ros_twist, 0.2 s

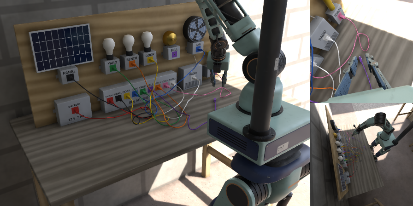R 458 -245 108, 31 -38 -87, -78 -62 -1, 32. Base. Camera -566 803 684, 75 -50 -43, -56 -83 -3

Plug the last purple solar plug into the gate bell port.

twist: {linear: {x: 0.029, y: 0.007, z: -0.125}, angular: {x: -0.06, y: 0.00, z: 0.22}}
gripper: {position: 0.032}
cmd_vel: {linear: {x: 0.000, y: 0.000}, angular: {z: 0.00}}
